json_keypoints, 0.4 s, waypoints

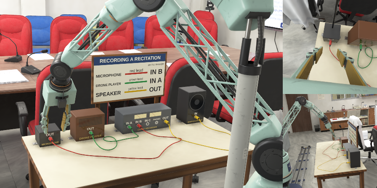R 808 520 132, 41 1 -91, 2 -100 -1, 68. Base. Camera -739 888 780, 85 -44 -29, -44 -90 5
{"arm": {"points": [758.7, 518.6, 241.5, 806.8, 564.2, 132.2, 808.3, 476.3, 131.6]}, "base": [0.0, 0.0, 0.000]}

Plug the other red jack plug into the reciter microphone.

{"arm": {"points": [712.1, 518.3, 289.9, 758.3, 574.7, 179.7, 760.2, 464.3, 179.3]}, "base": [0.0, 0.1, 0.000]}
